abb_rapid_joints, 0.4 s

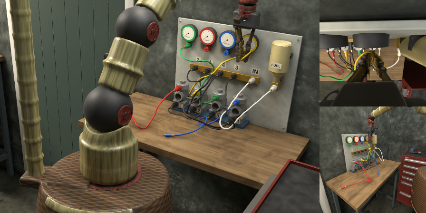R joints 29 29 13 63 1 71 -9, 667 -351 304, 8 -3 -100, -35 -94 0, 13. Torso joints 241. Base. Camera -915 -298 746, 91 15 -39, 18 -98 3
MoveAbsJ [29.3,28.9,12.7,62.9,1.0,70.6,-8.8], vmax, fine, tool0;
g_MoveTo 12.9;
Set_torso [240.9];
Set_base [0.0,0.0,0.0];

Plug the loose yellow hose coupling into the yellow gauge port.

MoveAbsJ [29.2,28.6,12.8,63.2,1.0,70.5,-8.7], vmax, fine, tool0;
g_MoveTo 0.3;
Set_base [-0.1,0.1,0.0];
